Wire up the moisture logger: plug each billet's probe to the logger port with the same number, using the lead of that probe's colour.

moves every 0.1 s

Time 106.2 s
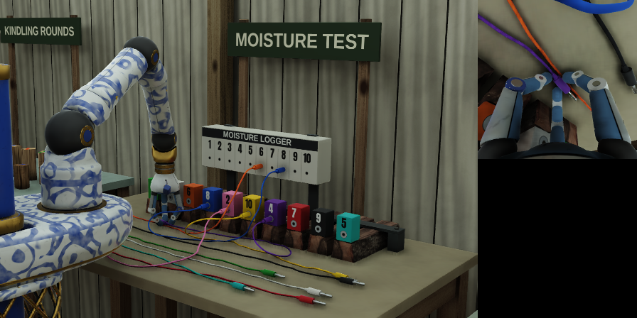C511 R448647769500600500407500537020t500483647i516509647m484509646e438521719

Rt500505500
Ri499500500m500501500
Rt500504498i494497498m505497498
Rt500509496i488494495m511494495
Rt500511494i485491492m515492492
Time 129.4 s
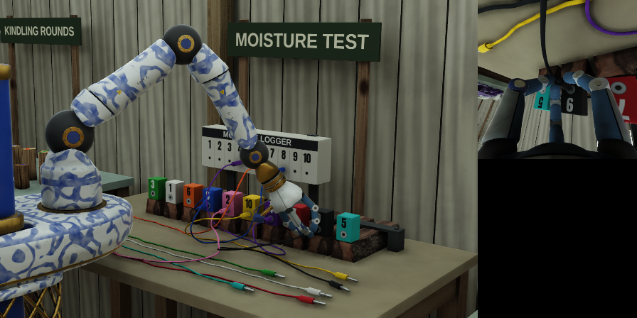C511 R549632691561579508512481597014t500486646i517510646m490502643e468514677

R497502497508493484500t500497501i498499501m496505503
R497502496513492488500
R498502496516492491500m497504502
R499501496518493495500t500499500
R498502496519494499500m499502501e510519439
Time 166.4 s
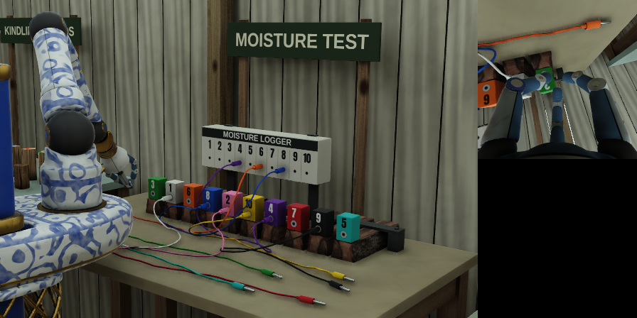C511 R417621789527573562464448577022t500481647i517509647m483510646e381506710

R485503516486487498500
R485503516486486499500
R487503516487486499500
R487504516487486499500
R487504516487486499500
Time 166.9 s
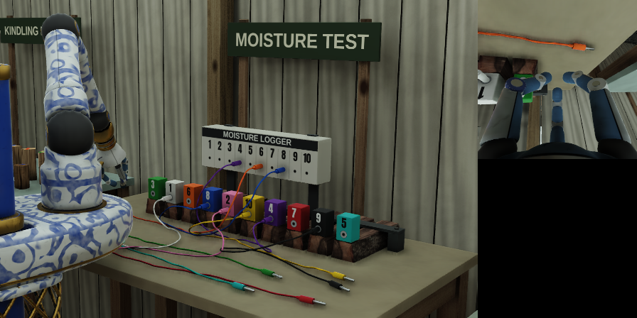C511 R409623797516586548443468576022t500481647i517509647m483510646e387507714

R488504516487486499500
R488504516487486500500
R488505515487485500500
R488506515487485500500
R488507515487485500500
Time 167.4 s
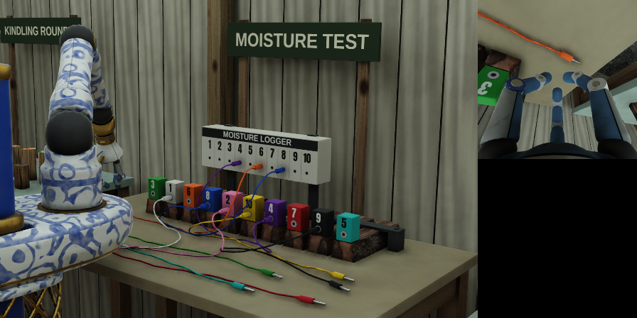C511 R403626804507596529424486564022t500481647i517509647m483510646e397514722

R489507514488485501500
R490507514488485501500
R490507514488485501500
R489509514488485500500
R491510512489485500500
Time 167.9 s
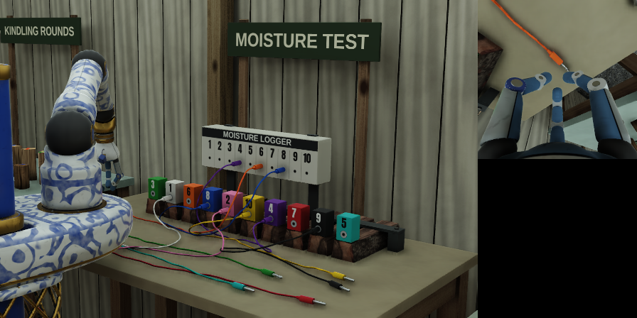C511 R397631811501600507409498542022t500481647i517509647m483510646e402531732

R493509509491488500500
R496507505494491500500
R498504502
hold
R500500500500500500500
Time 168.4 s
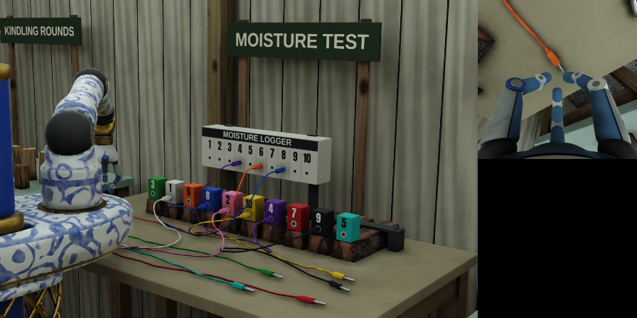C511 R395633813500600500405500532022t500481647i517509647m483510646e401543736

hold
hold
R508504493
R514509486
R515517486500499501500
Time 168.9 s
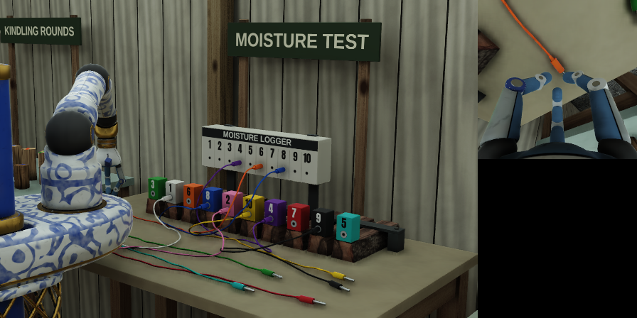C511 R398635810500600500405500532022t500481647i517509647m483510646e403540735

R510524490
R505525494
R503521497
R501516498
R500512500
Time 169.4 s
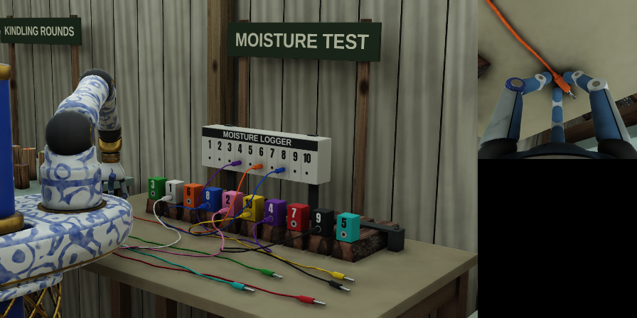C511 R401647807500600500405500532022t500481647i517509647m483510646e405543736

R500506500
hold
hold
Rt500505500i496498500m504498500
hold
Rt500506500i495497500
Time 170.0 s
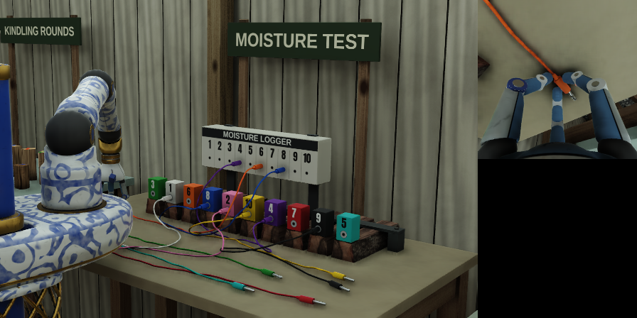C511 R401647807500600500405500532018t500484647i515509647m485509647e405544737

Rt500506500i500499500m499500500
Rt500506500m499500500
R500504500t500502499i497498499m502499499
Rt500505497i491494496m508496497
Rt500508495i486491493m513493494
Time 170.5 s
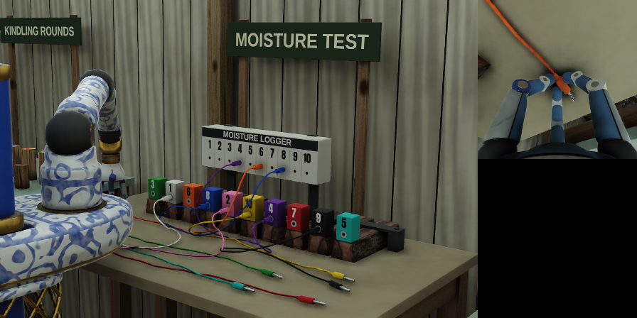C511 R401647807500600500405500532015t500487647i515509647m486508646e405544737

Rt500511494i483491491m514493493
Ri485492492
hold
hold
R500502501
R500500501
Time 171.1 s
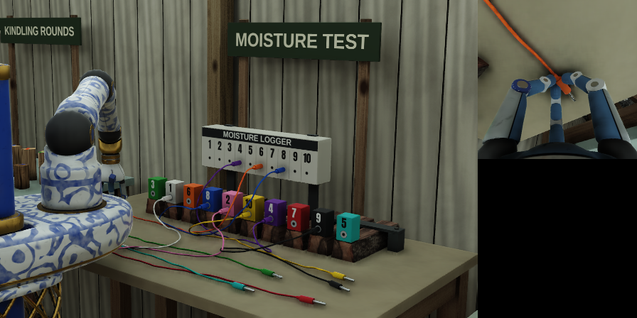C511 R401647807499600500405500531008t500489646i514508646m491502644e405544737

R499495499501502499500
R498489495501505499500
R499480489500510500500
R502473483500515500500
R506472478500518500500
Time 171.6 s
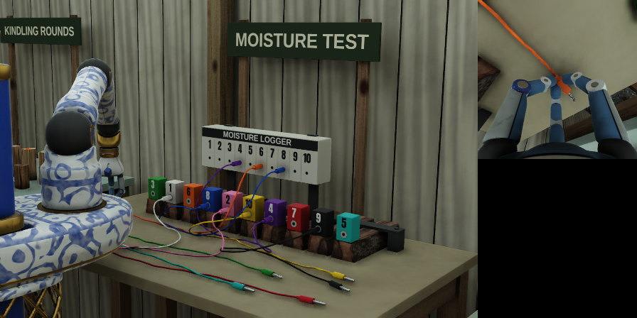C511 R401640803500600501410500544008t500490645i514509646m491502643e404534733

R510473474500519500500
R516477474500518500500
R520480474500518500500
R522483473500519500500
R523485473499519500500
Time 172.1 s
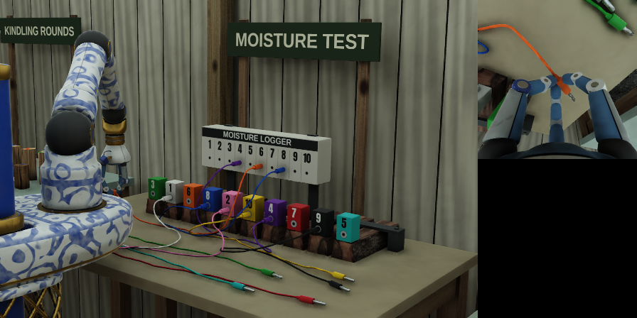C511 R409629789500600502430499572008t500490645i514510646m491502643e406516724

R524487474499518500500
R526489474500518500500
R527491474500518500500
R529493475500519500500
R529495476500519500500
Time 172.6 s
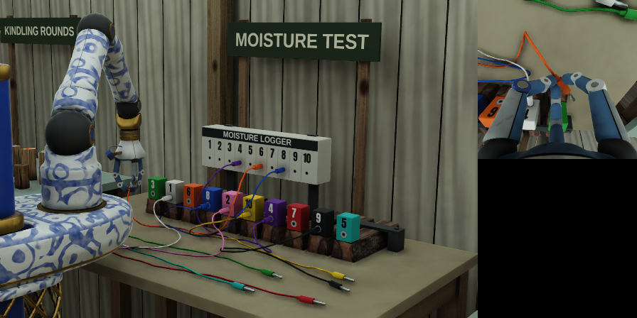C511 R423623775501600502458498591008t500490645i514510646m491502643e410506715

R530496476500518500500
R530498477499518500500
R531500478499518500500
R531503480500518500500e507497496
R532506481500518500500
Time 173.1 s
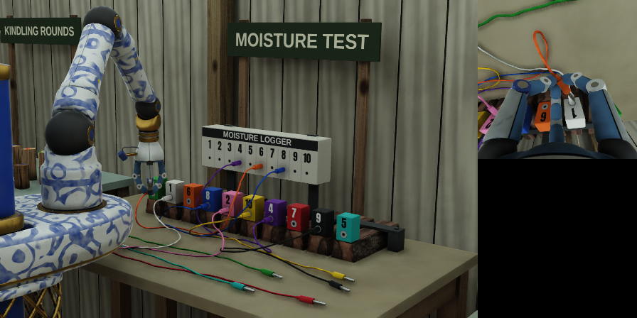C511 R439623764501600502490498600008t500490645i514510646m491502643e415502710

R532511485500518500500
R532516490500519499500
R526519495500517499500
R517518500500513499500
R509513503501508500500
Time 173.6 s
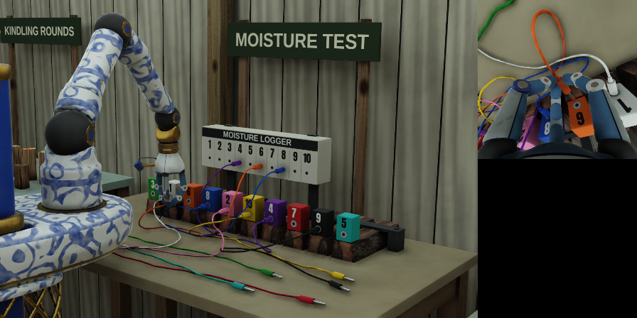C511 R453631759502600501521498598008t500490645i514510646m491502643e421507714

hold
hold
hold
hold
hold
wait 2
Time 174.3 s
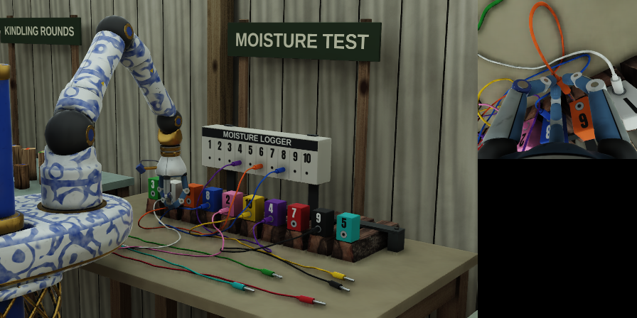C511 R454632760502600502524497597008t500490645i514510646m491502643e422508715

R502499503500499499500
R504498506501497499500
R506498508
R506499507
R506500507
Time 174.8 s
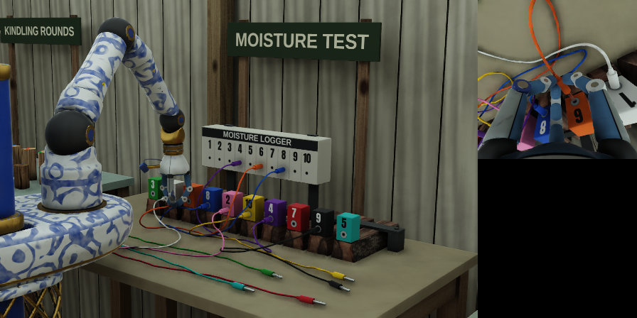C511 R456632763502600503521497598008t500490645i514510646m491502643e423509716

R505500506501500499500
R505500505503500498500
R504500504504500497500
R504500505503500497500
R504500506
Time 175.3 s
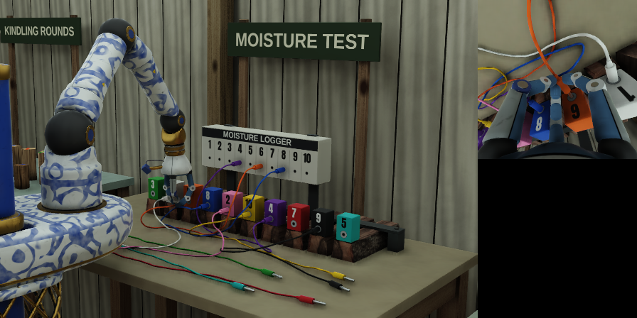C511 R459632765506600507521492597008t500490645i514509646m491501643e423510716

R506500507
R507499508
hold
hold
hold
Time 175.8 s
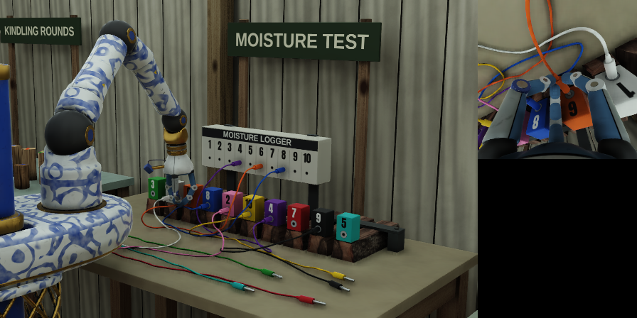C511 R460632767506600507521492597008t500489646i514508646m491500643e424511717

R502500503
Rm508499496
R500500500504501498500t500506497i489494494m504501498
R498500498508502496500t500499499i496498498m498505501
R497500497512503494500t500494501i501501500m493508503
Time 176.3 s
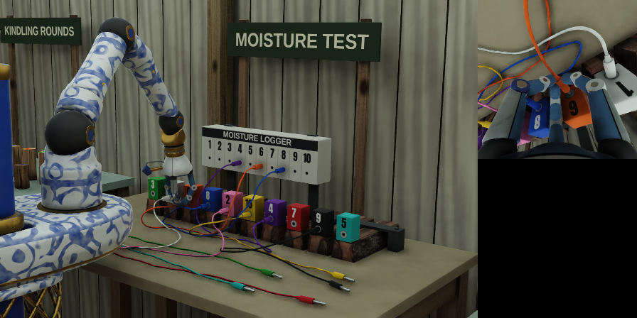C511 R460632767509599512522486597009t500489645i514509646m491501643e423509715

R496501497515503492500t500493501i502501500m493508504
R496501495516504491500t500493502m493508504
R495501495516504491500t500495501i501500500m496506502
R496501495516504490500t500499500
R497502496517504490500t500501500m501500500
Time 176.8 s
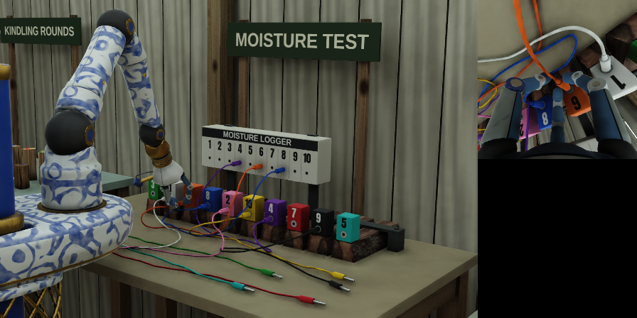C511 R459632765528587539524454585023t500481647i516509647m483511647e424504710

R497502496517504491500
R497501496517504491500t500501500m502498499
R496501497517504491500
R496502497517503491500
R497502497517503491500
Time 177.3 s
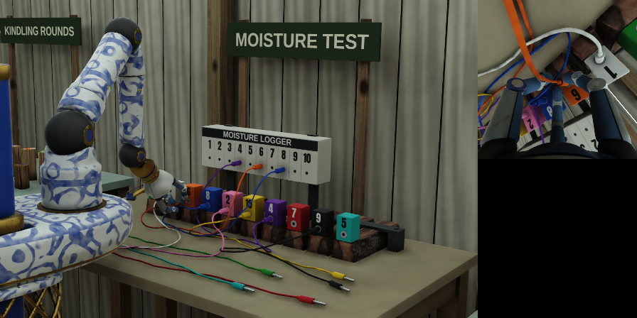C511 R457633764544566560519427566020t500482647i516509647m485509646e428509714

R497502497516504491500
R498501498510503494500
hold
R500500500501500499500
R500500500
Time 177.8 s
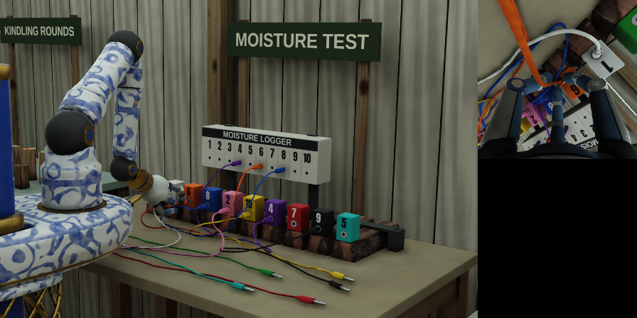C511 R457633763551555566515419556020t500482647i516509647m485509646e428517720

hold
hold
hold
R499501499506502496500t500505500i496498500m504498500
R498503498513503493500
R497503498517504491500t500505500i496498500m504498500
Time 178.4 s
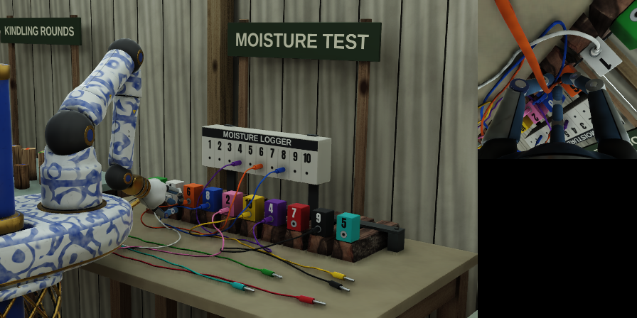C511 R456633763556544570511412546013t500486647i513508647m488508646e427522724

R497502498516504491500t500505500i496497500m504497500
R500501501510502494500i496497500m504497500
R504500505t500509496i490494495m510494495
R506499506t500502500i498499500m501499500
R506499508t500506497i493497496m506496496
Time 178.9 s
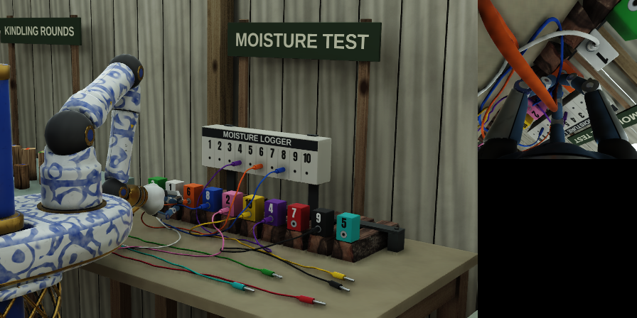C511 R457633764561531573506407535005t500490647i510504646m491504646e426533730

R509500511t500509496i488494494m511494494
R511500513t500512493i485493491m514494492
R513500515t500513493
R513501516i484494491m516494492
R509500511t500514492i483493490m517494491
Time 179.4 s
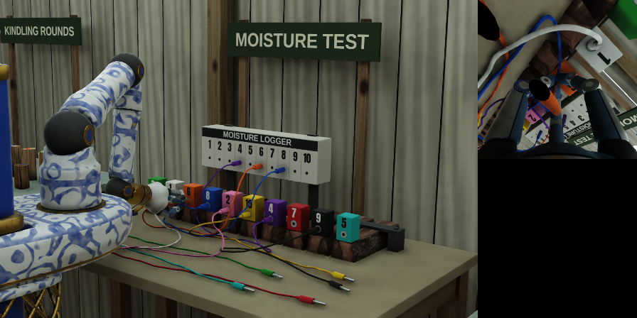C511 R460633767561531573506407535004t500489647i510502645m491501644e427532729

R509501511t500517491i480492488m519493489
Rt500518490i479492487m520493488
Rt500519489i477492486m521492487
R508502510i478491486
R504502506t500513492i484495491m515495492
R500502501t500501497i496502498m502502499
R498502498t500493500i505507501m494507502
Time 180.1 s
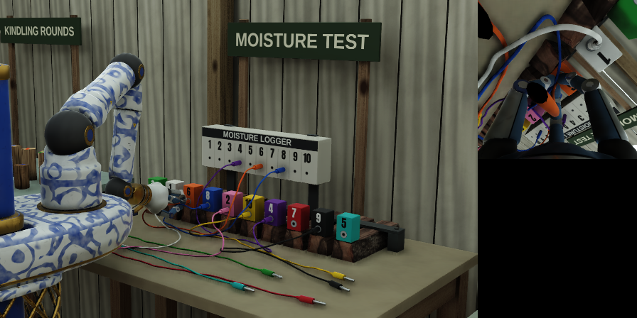C511 R459633767561531573506406535005t500489646i510502645m491502645e427532730

R497502496498500502500t500491500i507508501m492508502
R496501491496500504500t500491501i508508502m492509502e504491495
R496501486493501505500t500496500i504503501m496504501e506484491
R497499484490500507500e505475486
R498494483488500510500t500501500m500499500
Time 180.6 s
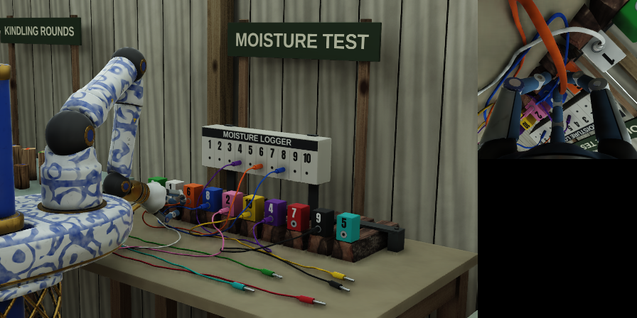C511 R458634761558542570513411543024t500480646i517510646m483510646e429527726

R500485485486500512500
R500478488486500511500
R497476496488495506500
R492479505490490501500
R486483509491487499500
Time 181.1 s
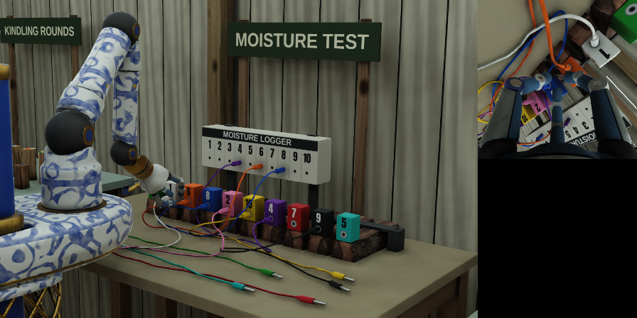C511 R455625757547563562520425563023t500481646i517510647m483510646e426504709

R479485509490485498500
R474488507490484498500
R471491505490484498500
R469494503490484498500
R468496501491484498500
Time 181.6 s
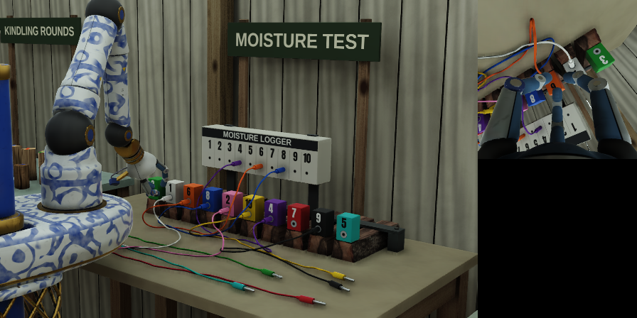C511 R441619761532573560497437578023t500481646i517510647m483510646e418495701

R468498499491484499500
R469499498490484499500
R470500501490484498500
R470500504490484498500
R471501508490484498500
